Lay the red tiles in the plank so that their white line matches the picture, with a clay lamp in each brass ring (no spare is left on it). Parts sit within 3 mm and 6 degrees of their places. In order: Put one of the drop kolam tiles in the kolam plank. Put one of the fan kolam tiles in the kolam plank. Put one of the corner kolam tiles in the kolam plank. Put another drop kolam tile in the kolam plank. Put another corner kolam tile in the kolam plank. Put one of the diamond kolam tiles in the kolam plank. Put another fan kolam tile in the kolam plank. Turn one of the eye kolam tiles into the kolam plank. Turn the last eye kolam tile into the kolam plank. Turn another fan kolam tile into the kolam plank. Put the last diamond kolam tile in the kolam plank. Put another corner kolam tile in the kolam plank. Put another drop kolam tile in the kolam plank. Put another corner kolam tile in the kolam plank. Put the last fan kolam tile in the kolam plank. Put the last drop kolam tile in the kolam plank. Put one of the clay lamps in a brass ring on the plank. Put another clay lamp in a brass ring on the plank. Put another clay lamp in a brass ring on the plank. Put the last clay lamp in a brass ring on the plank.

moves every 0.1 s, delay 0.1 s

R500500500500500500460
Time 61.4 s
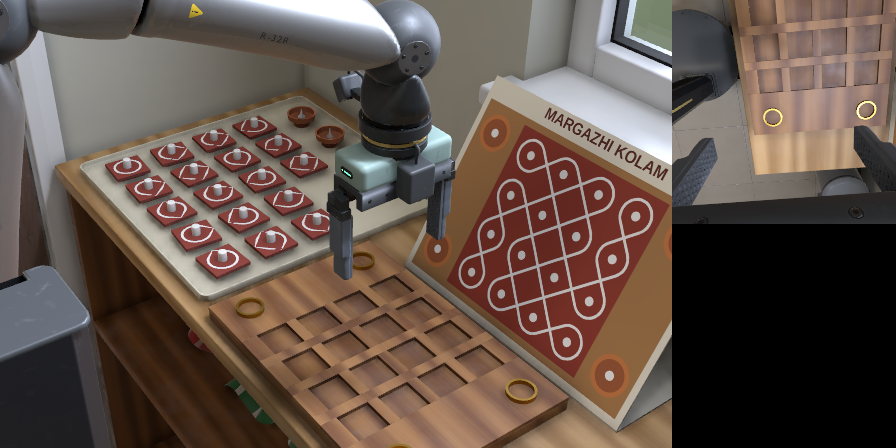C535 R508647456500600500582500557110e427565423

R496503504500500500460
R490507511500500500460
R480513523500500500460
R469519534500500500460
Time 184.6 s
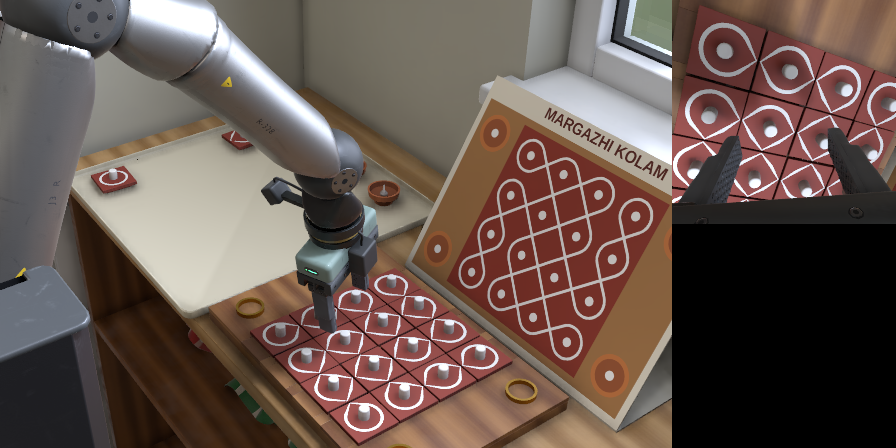C535 R496692496510597520545478587069e440573442

R491501566508479490500
R491501565507479489500
R490501566507480488500
R490501566507480487500
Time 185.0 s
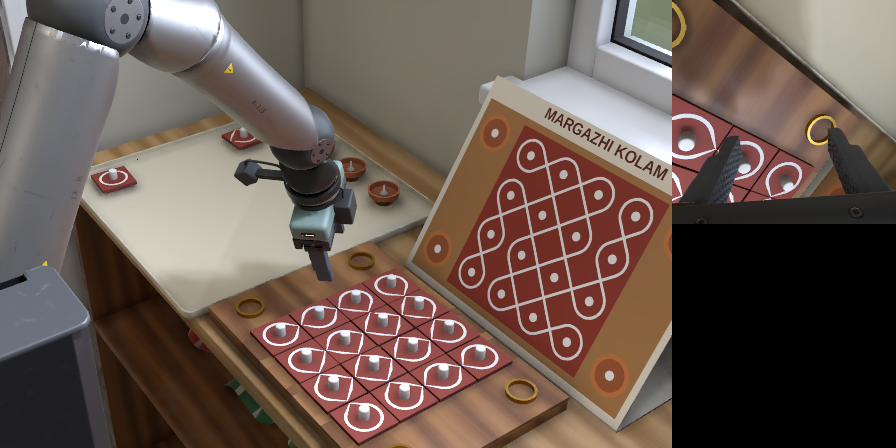C535 R491692525516593534511464593069e442578452

R491501565506480486500
R491501566505481486500
R491501566505481485500
R491501566505481484500
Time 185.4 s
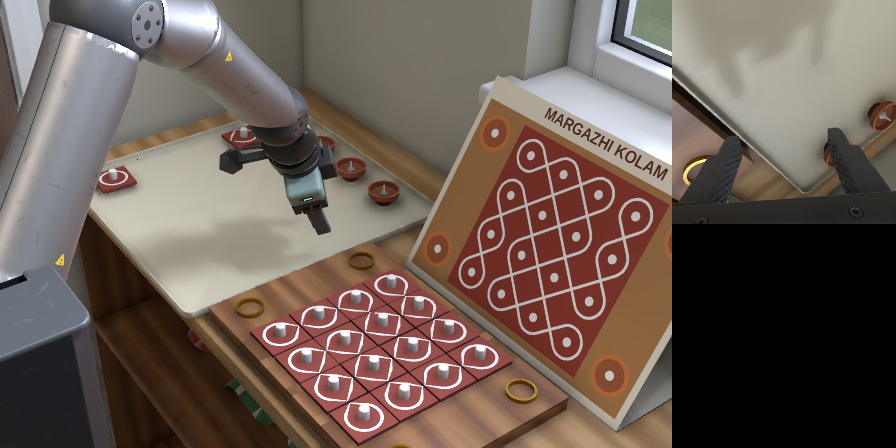C535 R487692555522585547475458587069e442587466

R491501566505482483500
R491502566505483483500
R491501566504484482500
R492501565504484481500
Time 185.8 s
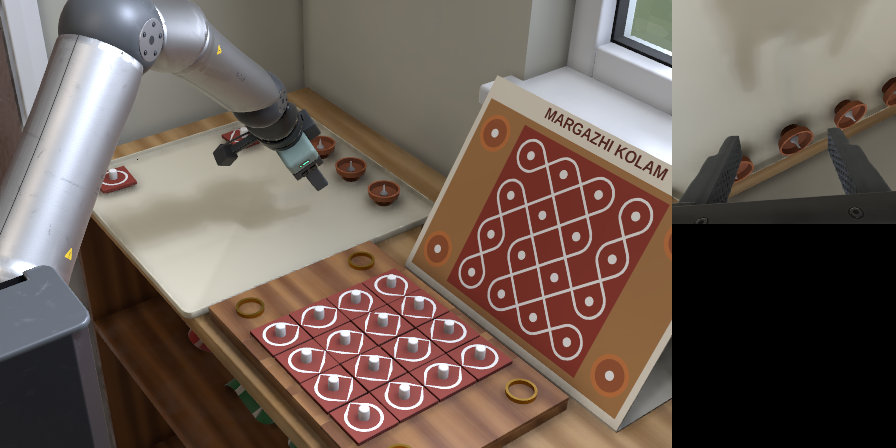C535 R483693584528576559443464574069e437600482

R491501566504484481500e483542535
R493501564503486481500
R491502563503487481500
R492502559503487481500
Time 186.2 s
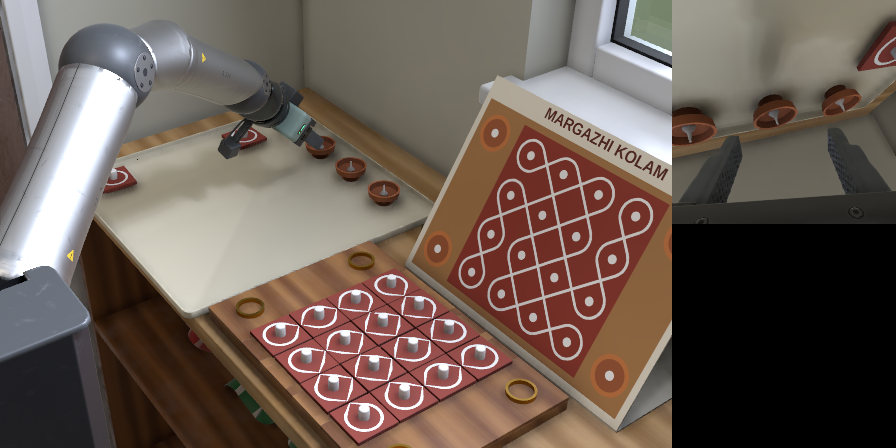C535 R479693613533565569420481557069e431620497

R494505551502490484500
R496507542502493487500
R498507527502495491500
R500506513
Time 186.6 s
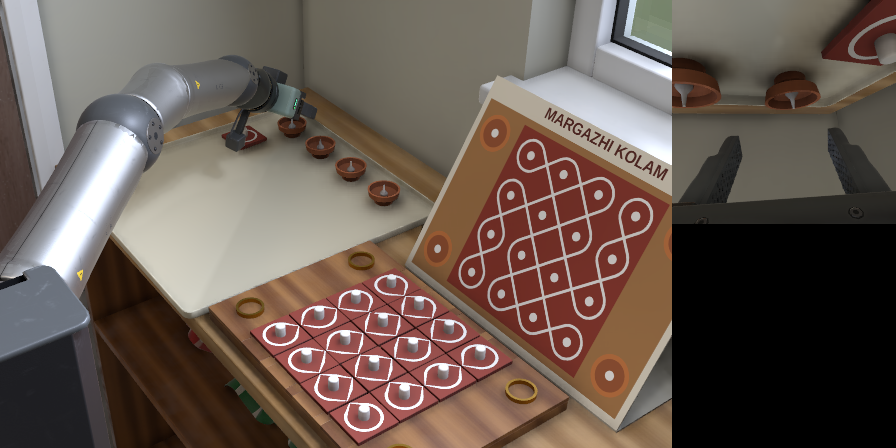C535 R476695633536556575410498544069e432647504

R501503505501499498500
hold
hold
hold
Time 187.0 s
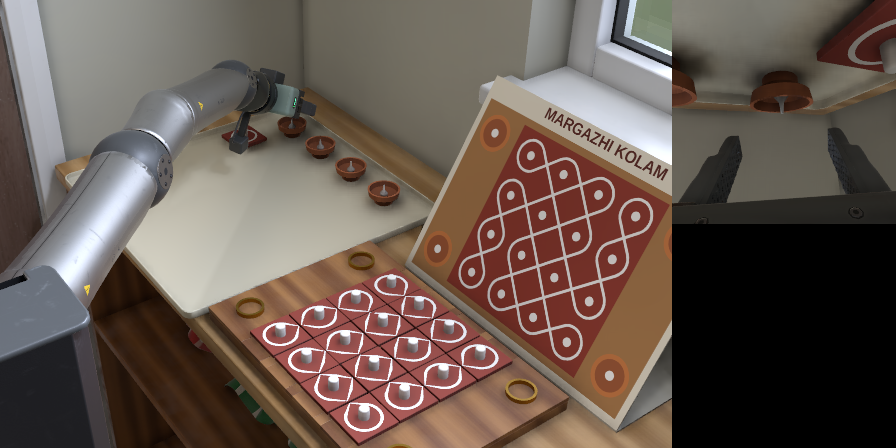C535 R476696635536554576410500543069e432651504

R500511500
R500520500
R500521501
R500514500
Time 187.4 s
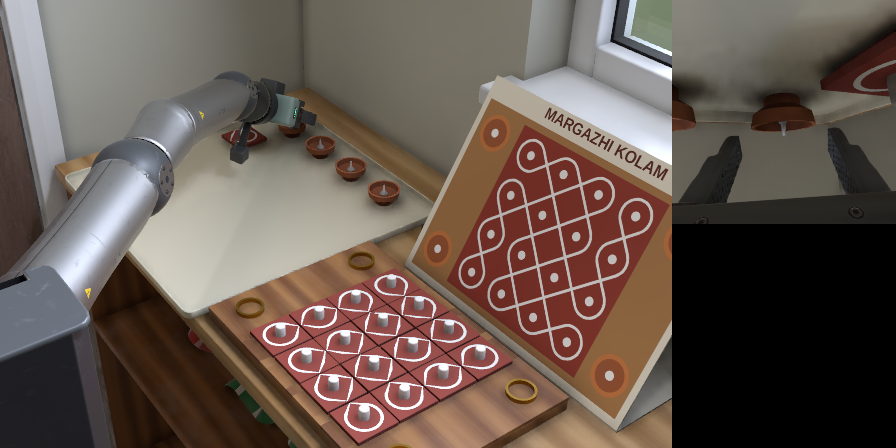C535 R476703636536554576410500543069e432656504

R500509499
hold
hold
R500500500500500500473
hold
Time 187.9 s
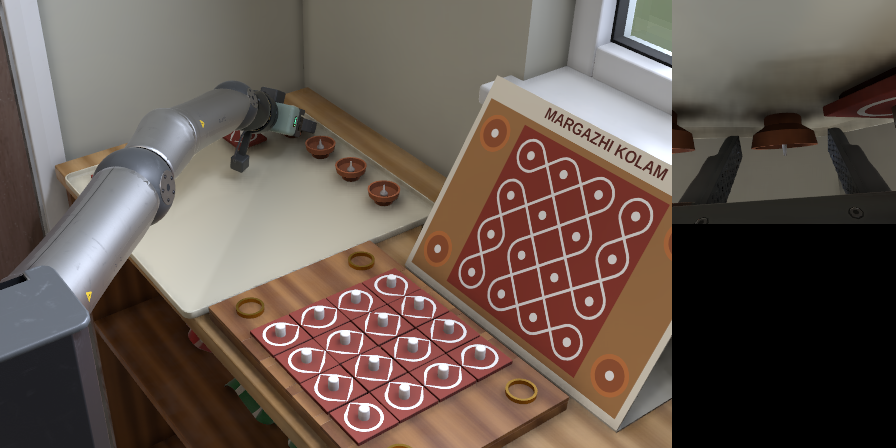C535 R476705635536554576410500543069e432657505

hold
hold
hold
hold
R501491500
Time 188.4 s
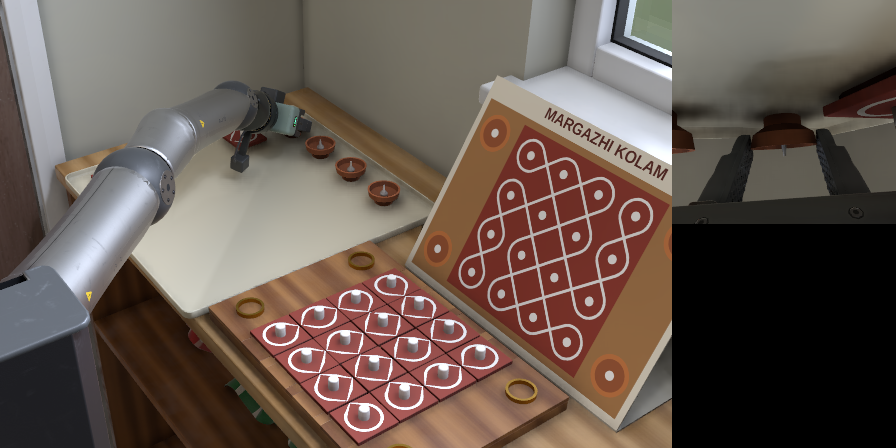C535 R476705635536554576410500543050e432657505

R501482498
R503478489
R505479481
R507479474
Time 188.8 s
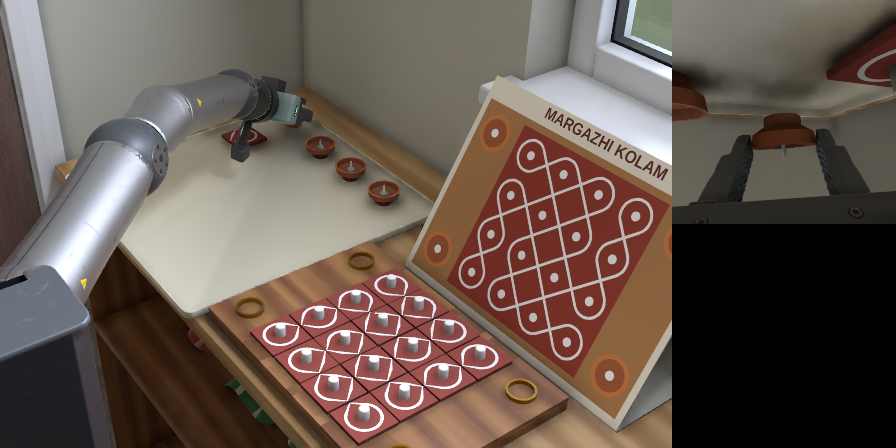C535 R477696631536554576410500543050e430640503

R510485463
R513490451
R516495443
R517498440
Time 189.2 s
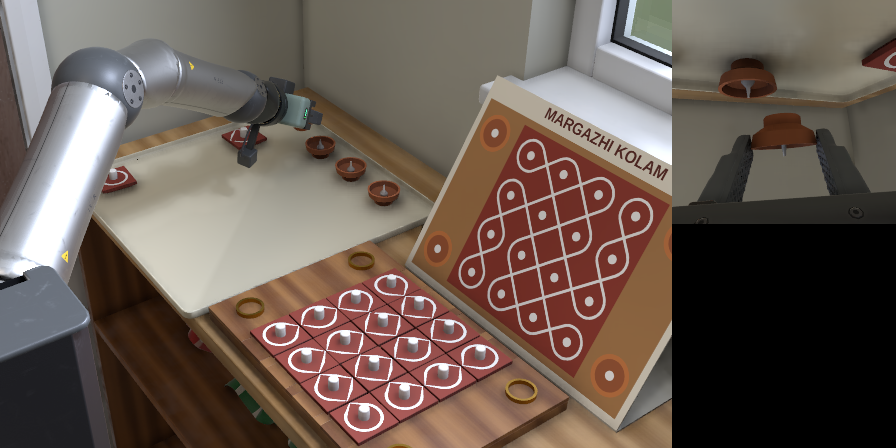C535 R482691611536553576410500543050e427615495

R517499439e503460475
R517500438e507464474
R518500438e509468474
R517500439e511472474
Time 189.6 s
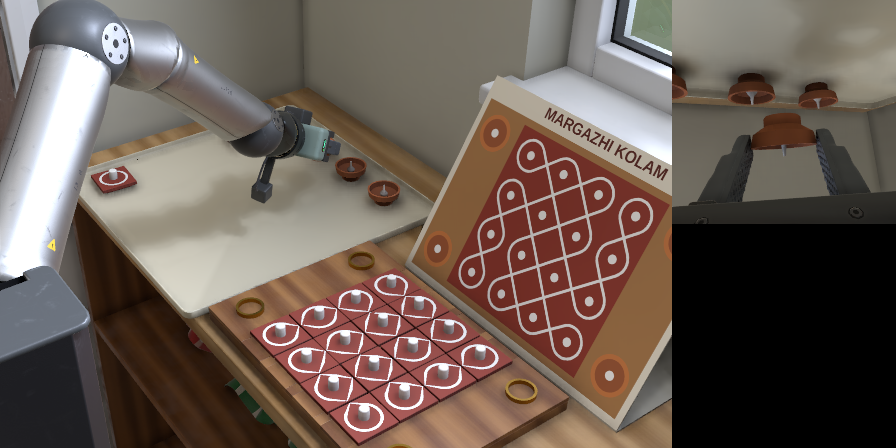C535 R490690584536554576410500543050e429599484

R518500439e512474473
R518500439e513477473
R518500439e514479473
R517500439e514482474
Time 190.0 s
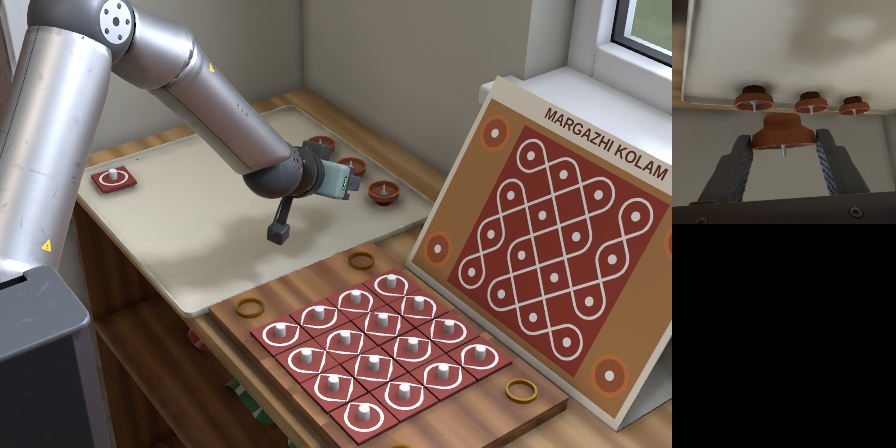C535 R497690556536554576410500543050e434588472

R516502443e513486477
R515505449e513491482
R511508465e511497491
R507510480e509502499
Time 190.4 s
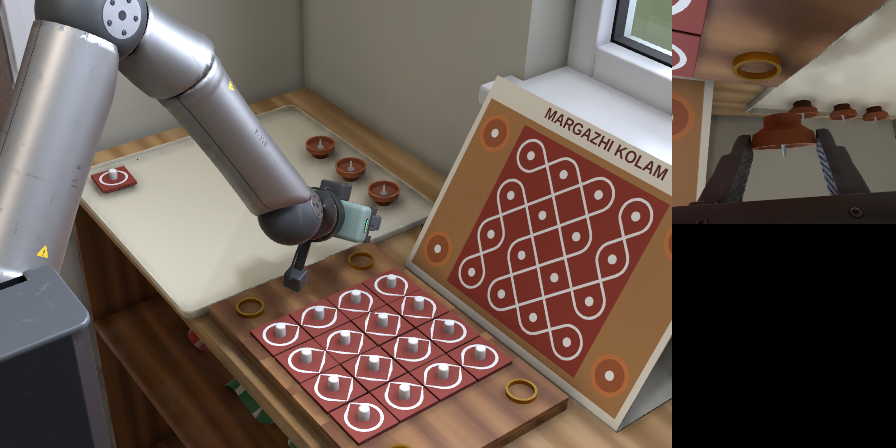C535 R502691535536554576410500543050e439584464

R503508492
hold
R501500500
hold
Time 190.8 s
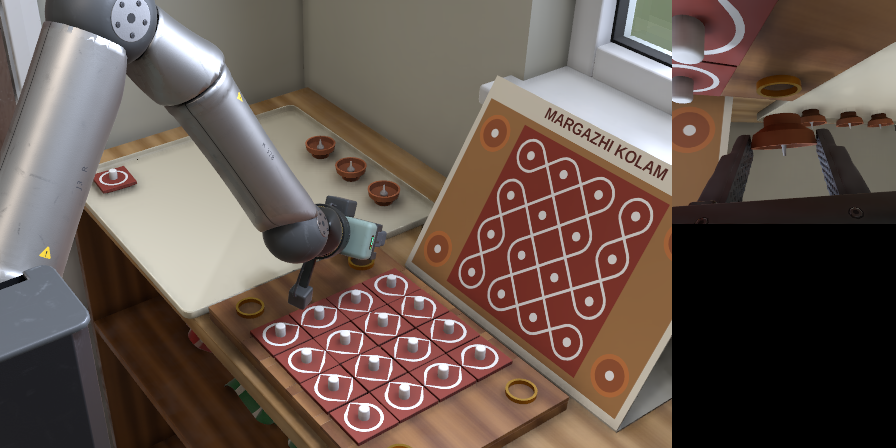C535 R503693533536554576410500543050e440585464

hold
hold
R500509500
R500517500
R501516501
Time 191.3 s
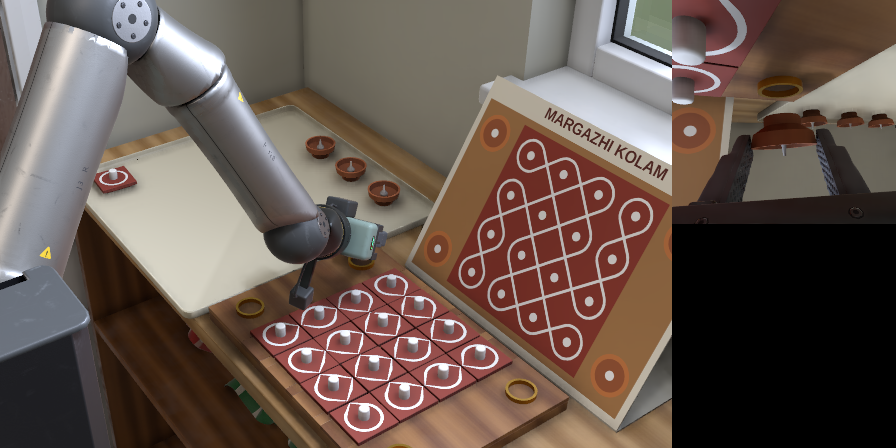C535 R503696532536554576410500543050e441587467

R500511500
R499507500
R500505500500500500519
hold
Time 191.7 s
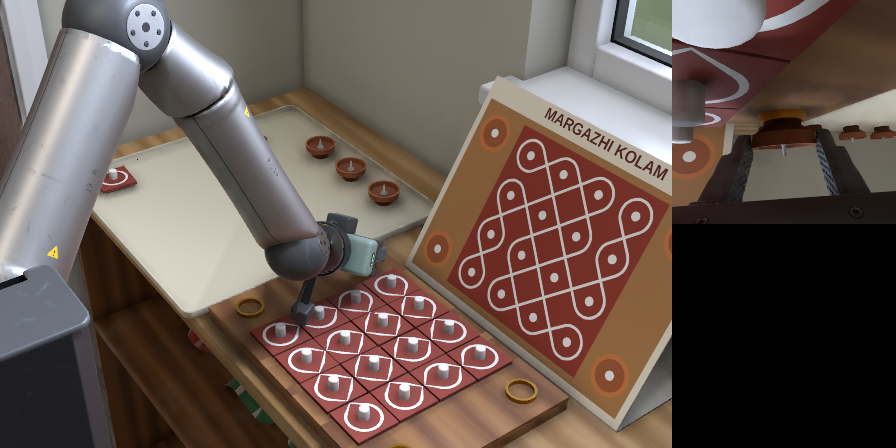C535 R503700533536554576410500543050e442590470

hold
hold
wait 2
R499490502
R498481508499501501500
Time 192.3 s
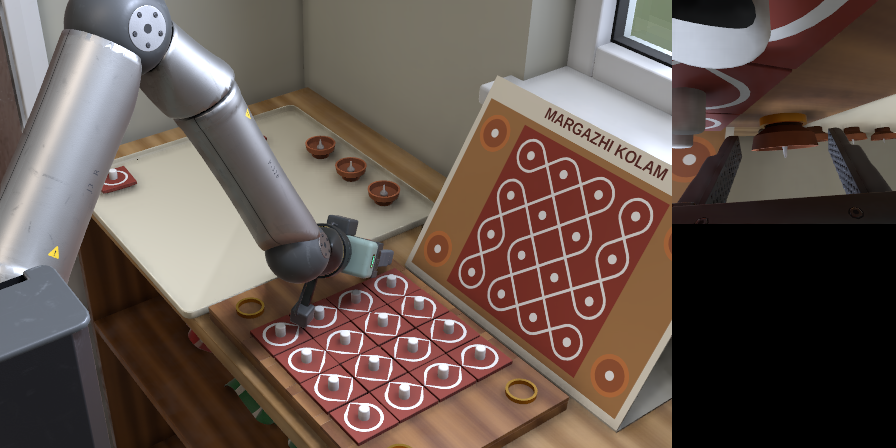C535 R504700533536554576410500543069e442589469

R495479528498503502500
R491483550496504503500
R488490563494505504500e487507513
R488497566494506504500e491515521
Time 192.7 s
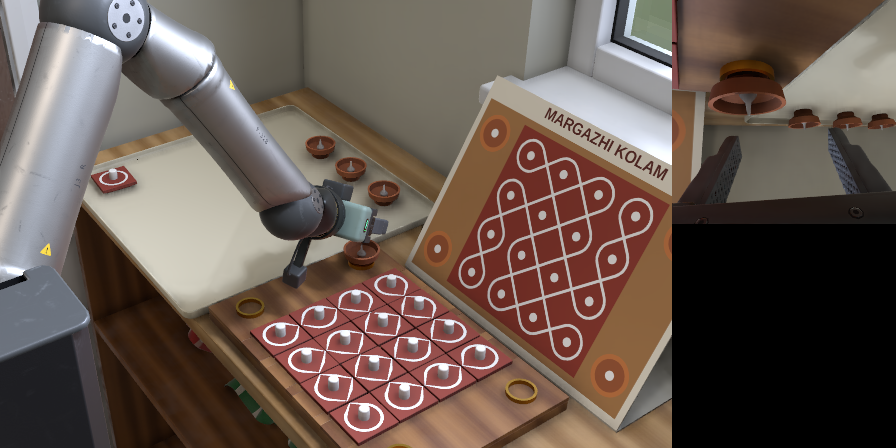C535 R501692548537559572412499547069e436588470

R488501567495506503500
R487503568495506503500
R486503568494506504500
R488503566494506503500
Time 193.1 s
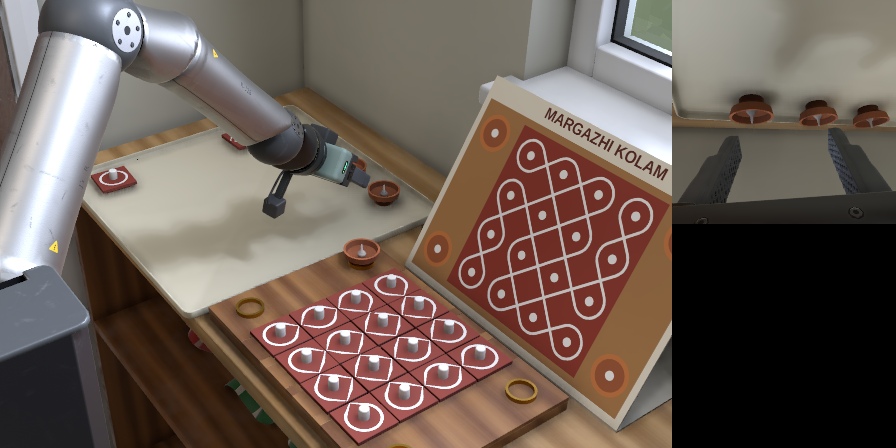C535 R495693578540567563416498555069e434600483

R490503562495506502500
R489504558496505502500
R491504549497504502500
R493505540498504502500
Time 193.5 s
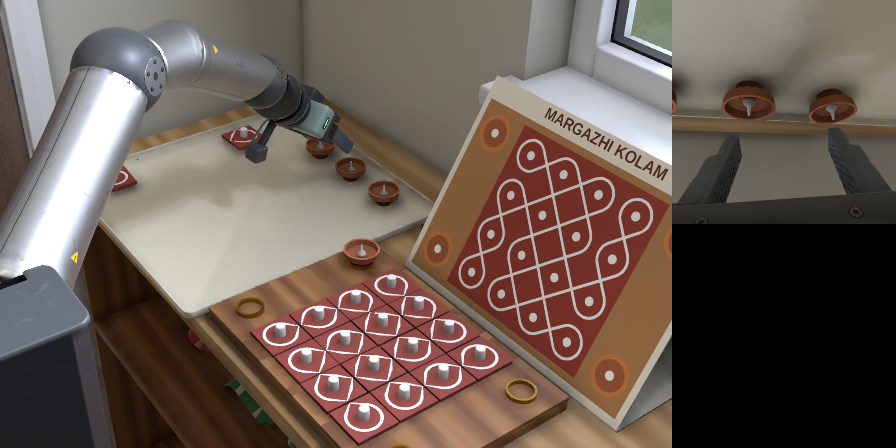C535 R490694605542573554421500562069e437621495

R495507530498503501500
R497508519
R499505510500501500500
R500502504
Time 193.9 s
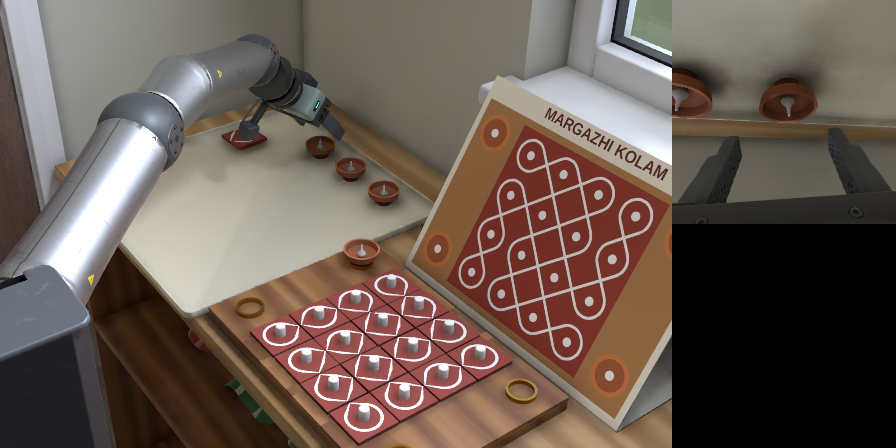C535 R489697616543576550424500565069e437640501

hold
hold
R500510501
R499520501
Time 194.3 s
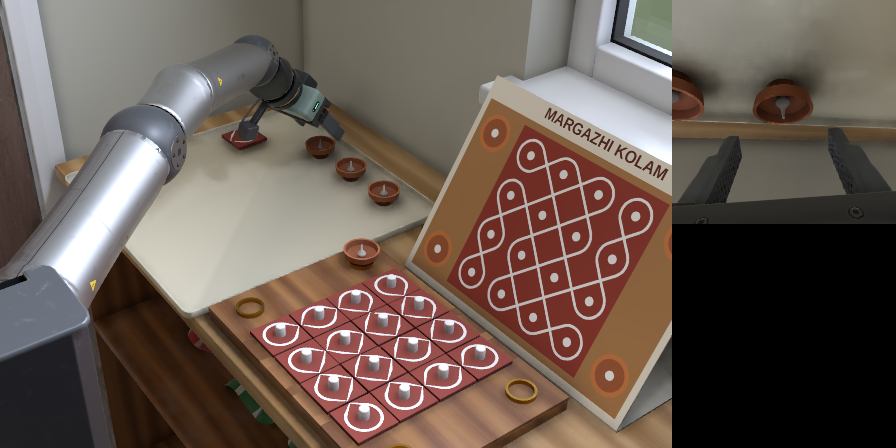C535 R489697617543575550424500565069e437642502

R499521501
R500515500
R500508500
hold
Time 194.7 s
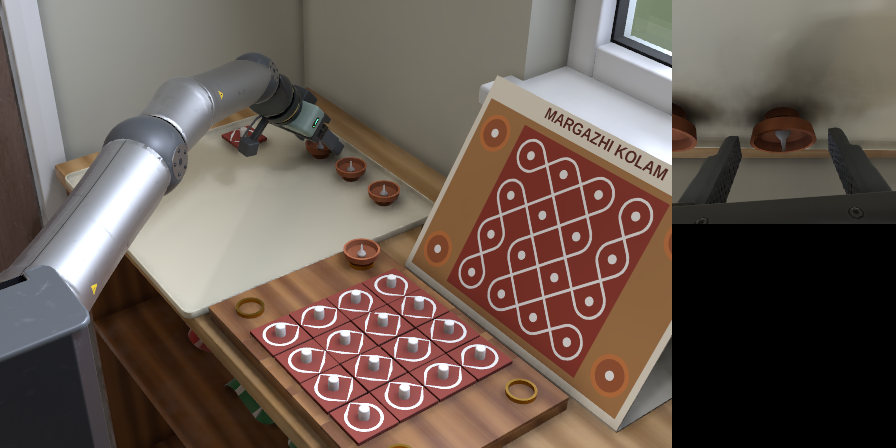C535 R488705617543575550424500565069e437645502

R500500500
R500500500500500500473
hold
hold
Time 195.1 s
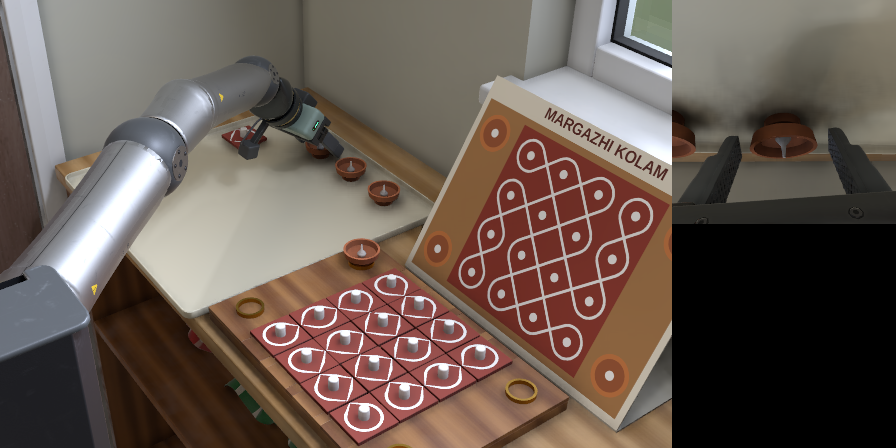C535 R488706617543575550424500565051e437645502

hold
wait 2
R501490499500500500490
R502479496
R505474484
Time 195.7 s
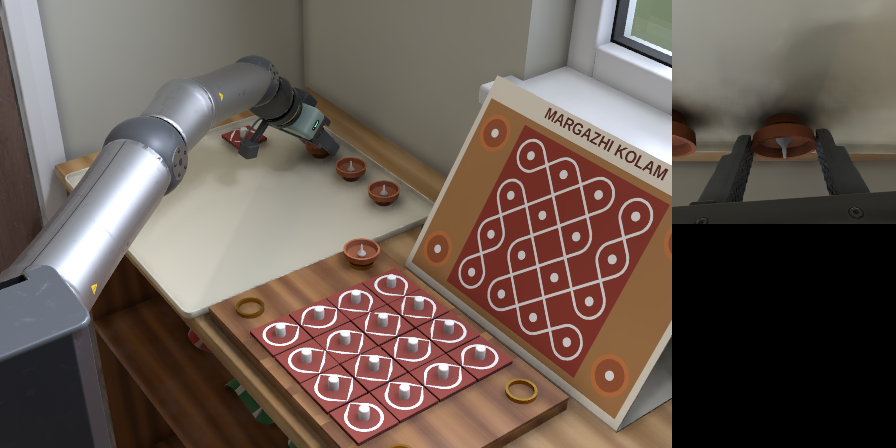C535 R489703616543575550424500565050e437641502

R508476471
R511478460e496437478
R515487447e496439473
R517495437
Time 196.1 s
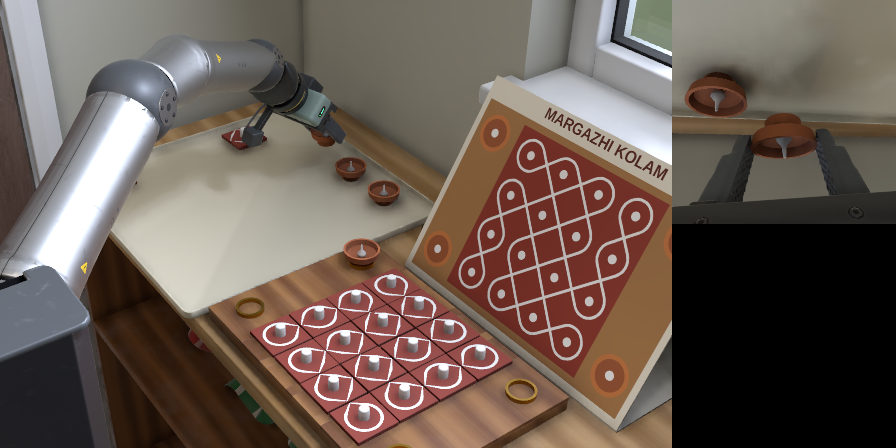C535 R492693602543575550424500565050e436614492

R519498433
R519500434
R519501434
R520501434
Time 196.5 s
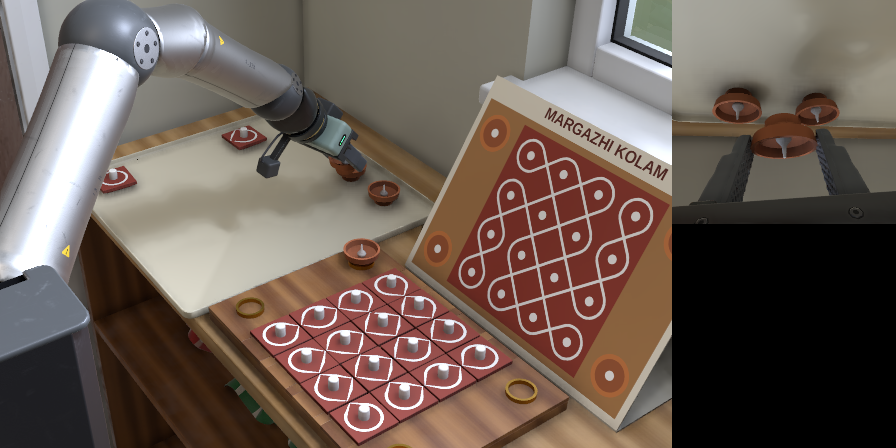C535 R500692573543575550424500565050e437595478

R522500434
R523500435
R524500436
R526500437
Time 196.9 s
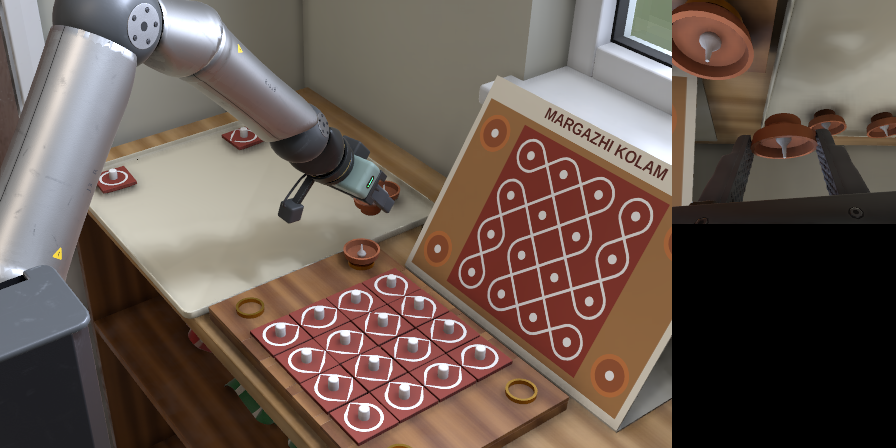C535 R510691544543575550424500565050e443584462

R528499437
R529499438
R530499439
R532500440
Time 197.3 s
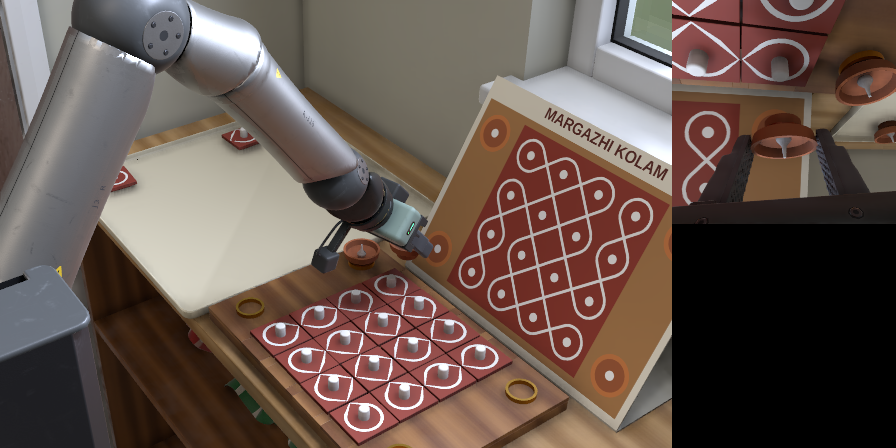C535 R522691516543575550424500565050e454579443

R533499440e523499454
R534499440e520501454
R533500440
R534501441
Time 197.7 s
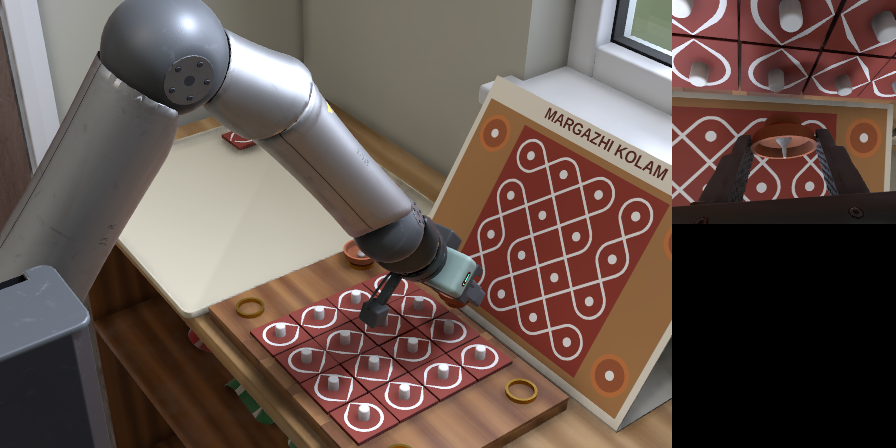C535 R537690490543575550424500565050e463579422

R531503445
R525506456e510506483
R517509471
R509509485
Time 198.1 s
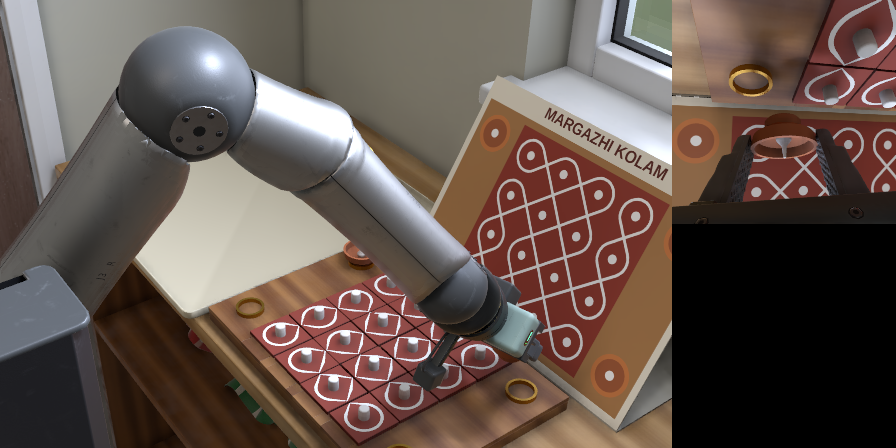C535 R549692468543575550424500565050e468582413

R503504495
hold
hold
R500509500
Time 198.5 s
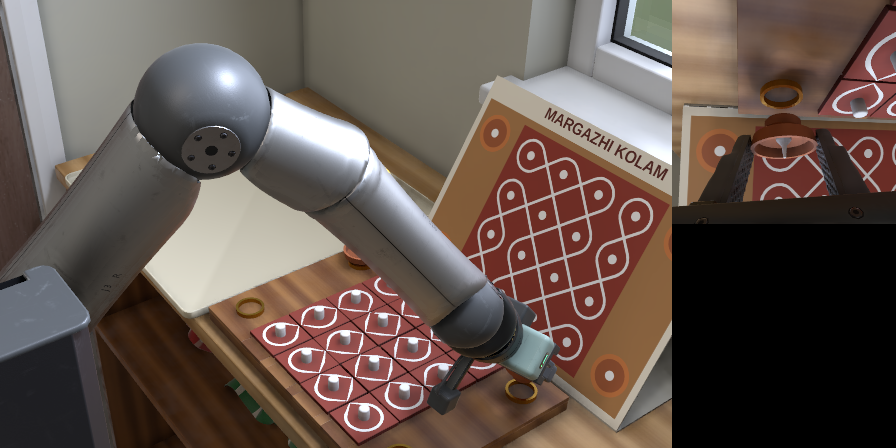C535 R550694466543575550424500565050e469583412

R500517500
R500516500
R499511500
R500507500
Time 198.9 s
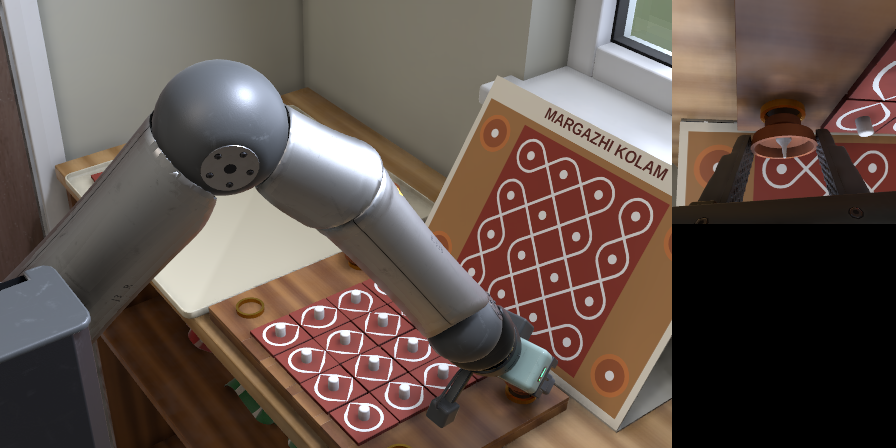C535 R550700466543575550424500565050e473586411

R500505500500500500519
hold
hold
hold
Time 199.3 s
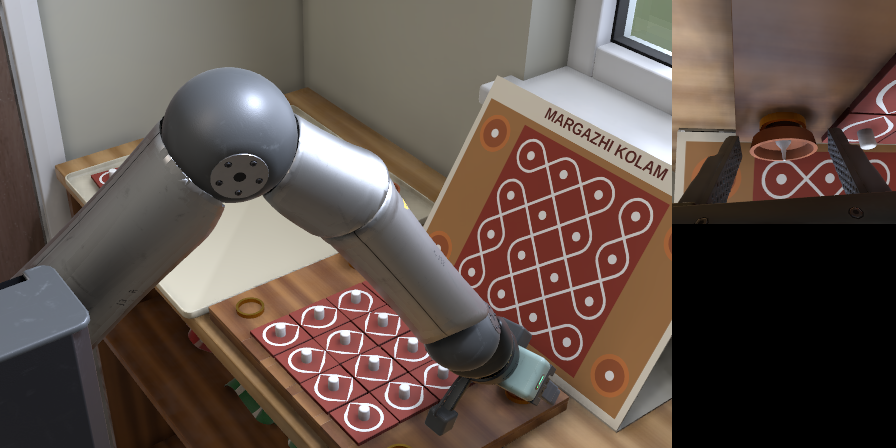C535 R550702466543575550424500565069e474587411

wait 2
R500493500
R499485503
R493476514500502501500
R487471527500503501500
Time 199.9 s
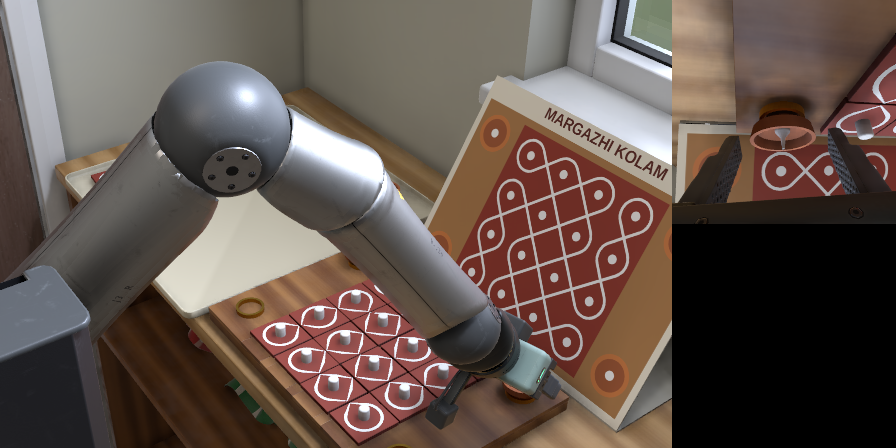C535 R549697467543576550425500566069e470583413

R481479539499504501500e481487518
R478491545499506501500e490494516
R479499543499505501500e491497525
R481501536499504501500e485496537
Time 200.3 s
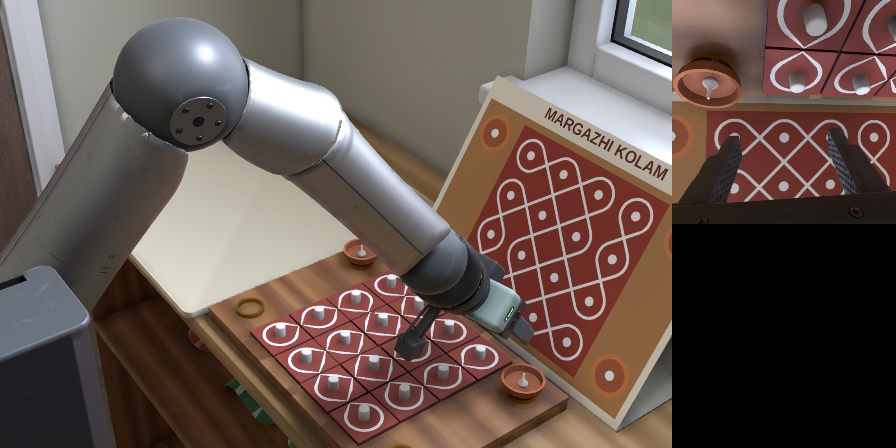C535 R541690485545577546429499571069e463580422

R481501538500504501500e480497545
R478501544500505501500e477499549
R477501548499506500500e474502550
R475502550499506500500
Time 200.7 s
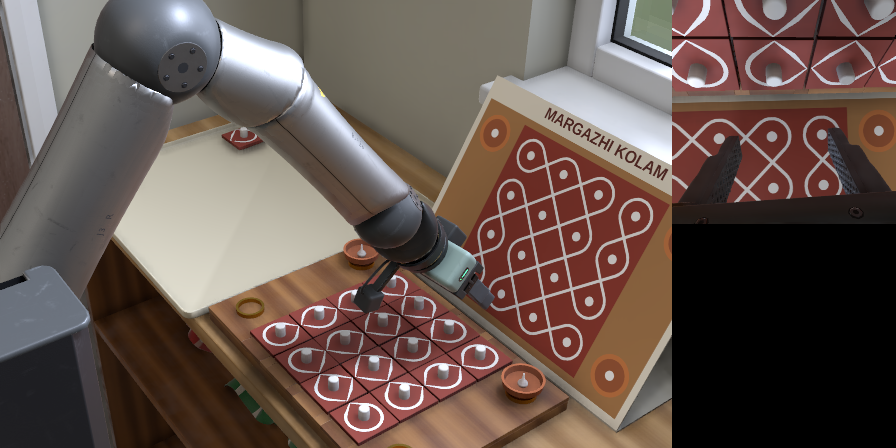C535 R532690503547578542435499576069e454579443

R474502552499506501500
R473502556499507501500
R473502558500507500500
R473502561500507500500
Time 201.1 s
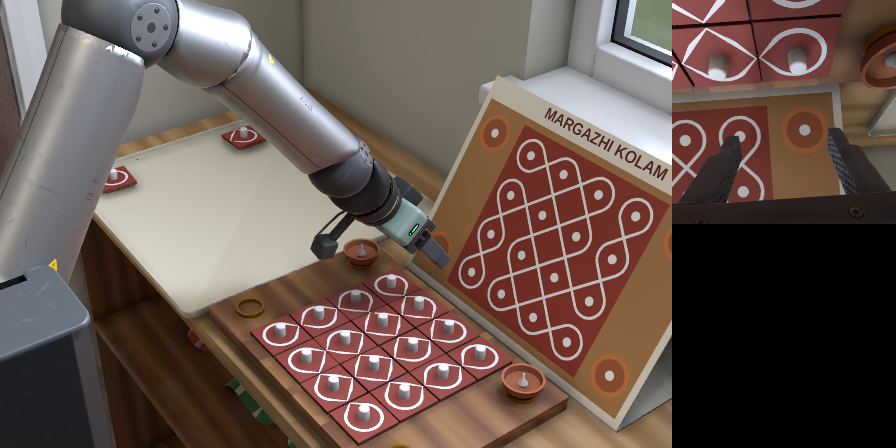C535 R521691526550579536442499582069e442584462

R475502561500507500500
R477503562500507500500
R479503562499507500500
R482502562499507500500
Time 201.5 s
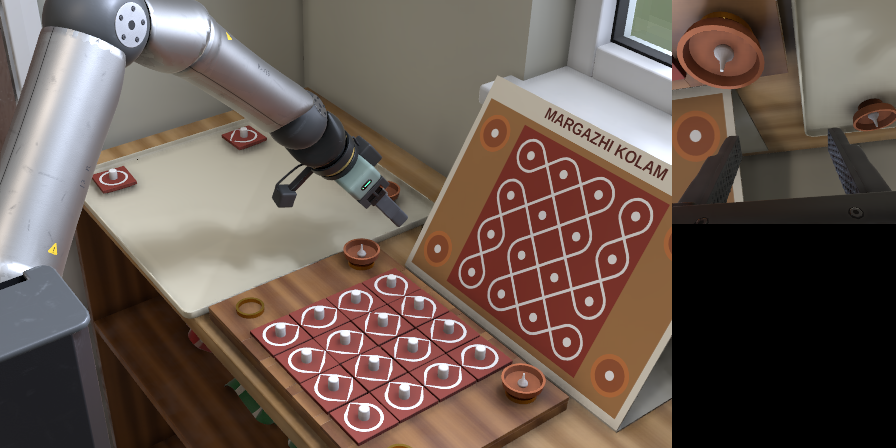C535 R510692554553579530451499587069e435595478

R484502563500507500500
R487503563501506499500
R491503560501506499500
R493504551501505499500
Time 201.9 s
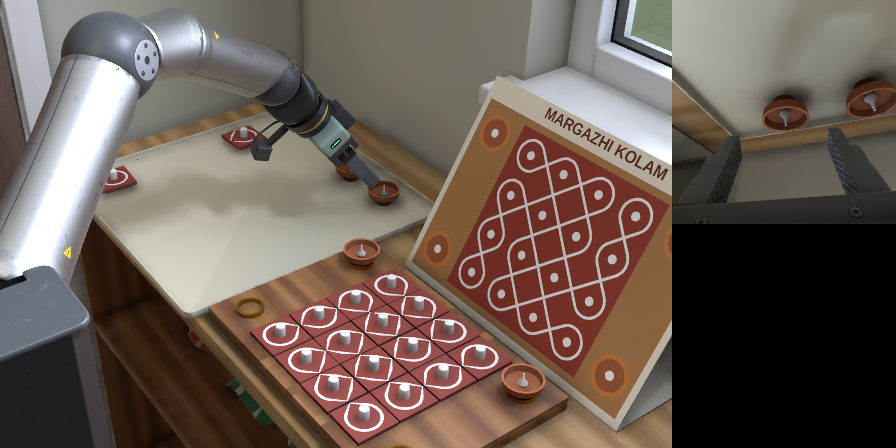C535 R504694581556579524461500592069e436616493

R494505541501504499500
R497505528
R499506516501501500500
R500503507
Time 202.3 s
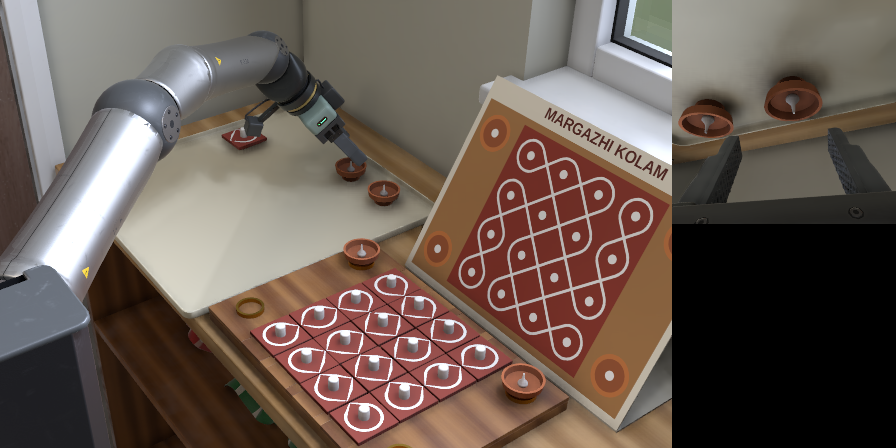C535 R502696597558579521466500594069e438637500

hold
hold
hold
R500510501
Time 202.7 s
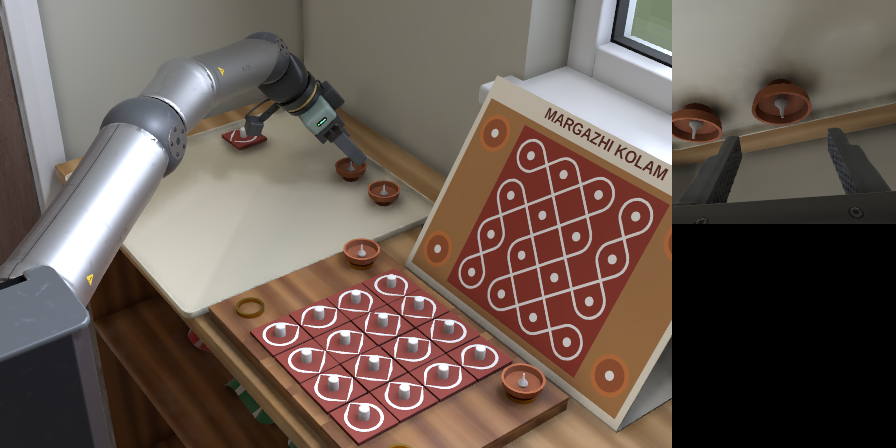C535 R501697598558579521466499594069e438638501

R500520501
R500521500
R500515499
R500508500
